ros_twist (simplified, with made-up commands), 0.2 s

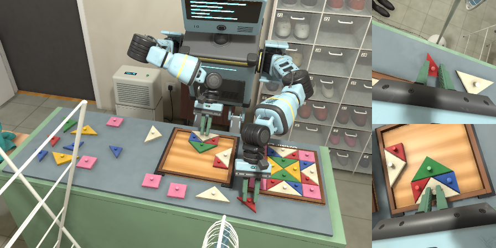R 476 6 54, 49 -1 -87, -3 -100 0, 12. L 771 213 46, 50 6 -87, 13 -99 0, 23. Base. Camera 1488 163 858, -78 -18 -60, -24 97 1

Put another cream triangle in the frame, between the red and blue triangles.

right_twist: {linear: {x: 0.000, y: 0.000, z: -0.030}, angular: {x: 0.00, y: 0.00, z: 0.00}}
right_gripper: {position: 0.009}
left_twist: {linear: {x: 0.000, y: 0.001, z: -0.018}, angular: {x: 0.00, y: 0.00, z: 0.00}}
left_gripper: {position: 0.023}
cmd_vel: {linear: {x: 0.000, y: 0.000}, angular: {z: 0.00}}
